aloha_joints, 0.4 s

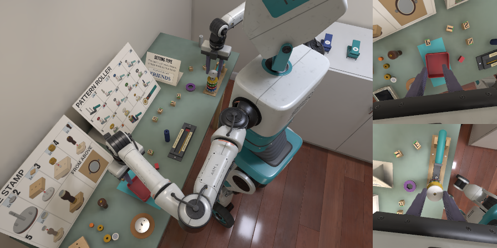R joints 108 27 -104 112 -77 79 -31, 385 -78 955, 0 0 -100, -92 -38 0, 47. L joints 87 114 -84 115 -87 92 10, 245 544 941, 0 -1 -100, 15 -99 1, 44. Torso joints 356. Base. Camera -157 666 1859, 39 -39 -83, -71 -70 0
[1.519, 1.984, -1.471, 2.004, -1.522, 1.607, 0.177, 0.34, 1.891, 0.478, -1.815, 1.951, -1.336, 1.387, -0.547, 0.36, 0.356, 0.000, 0.000, 0.000]

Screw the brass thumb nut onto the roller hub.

[1.509, 2.024, -1.495, 1.703, -1.543, 1.590, 0.108, 0.34, 1.891, 0.477, -1.815, 1.950, -1.335, 1.388, -0.547, 0.29, 0.355, 0.000, 0.000, 0.000]
